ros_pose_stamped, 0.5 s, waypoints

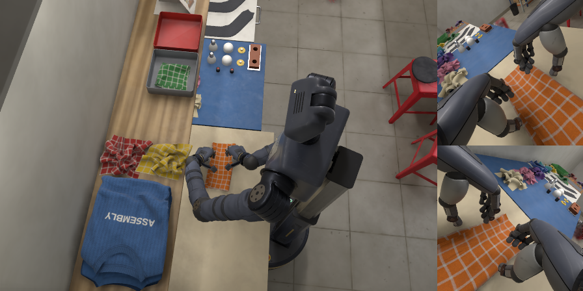R 313 -76 53, 13 10 -99, 74 -67 3, 42, tips 15 18 124, 21 75 125, 4 75 125, -12 76 122, -28 78 109. L 401 -23 52, -16 -4 -99, -7 100 -3, 41, tips 15 -19 124, 21 -75 125, 4 -75 126, -12 -76 122, -28 -77 109. Base. Camera 97 559 1784, 16 -36 -92, -90 -44 1
right_pose: {position: {x: 0.3133, y: -0.0758, z: 0.0531}, orientation: {x: -0.910, y: -0.405, z: -0.079, w: 0.021}}
right_gripper: {position: 0.0419}
right_thumb: {thumb_x: 0.0147, thumb_y: 0.0185, thumb_z: 0.1244}
right_index: {index_x: 0.0207, index_y: 0.0754, index_z: 0.1250}
right_middle: {middle_x: 0.0040, middle_y: 0.0754, middle_z: 0.1249}
right_ring: {ring_x: -0.0124, ring_y: 0.0756, ring_z: 0.1218}
right_little: {little_x: -0.0279, little_y: 0.0777, little_z: 0.1092}
left_pose: {position: {x: 0.4011, y: -0.0227, z: 0.0522}, orientation: {x: 0.032, y: -0.996, z: 0.017, w: 0.079}}
left_gripper: {position: 0.0414}
left_thumb: {thumb_x: 0.0149, thumb_y: -0.0185, thumb_z: 0.1243}
left_index: {index_x: 0.0210, index_y: -0.0748, index_z: 0.1252}
left_middle: {middle_x: 0.0041, middle_y: -0.0751, middle_z: 0.1257}
left_ring: {ring_x: -0.0125, ring_y: -0.0755, ring_z: 0.1217}
left_little: {little_x: -0.0279, little_y: -0.0770, little_z: 0.1094}
base: {forward: 0.0000, left: 0.0000, turn_left: 0.000}

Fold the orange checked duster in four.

right_pose: {position: {x: 0.3060, y: -0.0516, z: 0.0363}, orientation: {x: -0.935, y: -0.341, z: -0.091, w: 0.003}}
right_gripper: {position: 0.0422}
right_thumb: {thumb_x: 0.0148, thumb_y: 0.0189, thumb_z: 0.1244}
right_little: {little_x: -0.0278, little_y: 0.0779, little_z: 0.1091}
left_pose: {position: {x: 0.3828, y: -0.0277, z: 0.0355}, orientation: {x: -0.042, y: -0.995, z: 0.026, w: 0.086}}
left_gripper: {position: 0.0417}
left_thumb: {thumb_x: 0.0150, thumb_y: -0.0189, thumb_z: 0.1243}
left_index: {index_x: 0.0210, index_y: -0.0749, index_z: 0.1252}
left_ring: {ring_x: -0.0125, ring_y: -0.0756, ring_z: 0.1216}
left_little: {little_x: -0.0279, little_y: -0.0772, little_z: 0.1093}
base: {forward: 0.0001, left: 0.0000, turn_left: 0.000}
